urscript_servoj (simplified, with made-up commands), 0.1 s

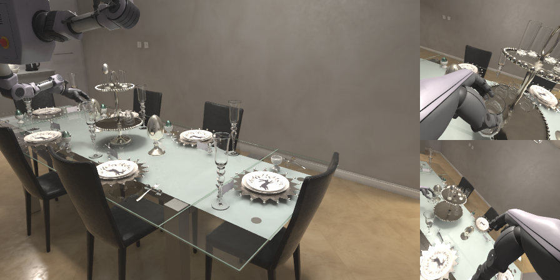R joints 62 98 134 -66 103 -135, 217 -313 809, 0 0 -100, 100 0 0, 96, tips 15 -12 123, 26 105 124, 5 106 125, -16 106 122, -40 102 103. L joints 13 9 83 46 -49 17, 596 210 302, 17 -73 -66, -97 -23 0, 37, tips 15 -20 124, 23 -72 125, 5 -73 125, -12 -43 55, -28 -40 51. Torso joints 786. Base. Camera -1013 -1297 791, 87 34 -35, 36 -93 0
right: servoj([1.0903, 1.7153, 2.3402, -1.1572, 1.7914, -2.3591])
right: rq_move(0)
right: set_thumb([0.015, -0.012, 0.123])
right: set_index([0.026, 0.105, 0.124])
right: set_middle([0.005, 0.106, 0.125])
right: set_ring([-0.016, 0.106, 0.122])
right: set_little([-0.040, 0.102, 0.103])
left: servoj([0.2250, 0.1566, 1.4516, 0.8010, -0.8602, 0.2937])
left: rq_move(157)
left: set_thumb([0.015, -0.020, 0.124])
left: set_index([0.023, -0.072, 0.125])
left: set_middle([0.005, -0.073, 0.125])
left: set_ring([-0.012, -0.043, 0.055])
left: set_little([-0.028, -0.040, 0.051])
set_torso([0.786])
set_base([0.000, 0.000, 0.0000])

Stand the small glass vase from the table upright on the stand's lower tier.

right: servoj([1.0908, 1.7139, 2.3396, -1.1570, 1.7927, -2.3585])
left: servoj([0.2867, 0.0525, 1.2818, 0.7325, -0.7789, 0.2117])
left: rq_move(195)
left: set_thumb([0.016, -0.031, 0.122])
left: set_index([0.023, -0.067, 0.124])
left: set_middle([0.005, -0.066, 0.123])
left: set_little([-0.027, -0.039, 0.051])
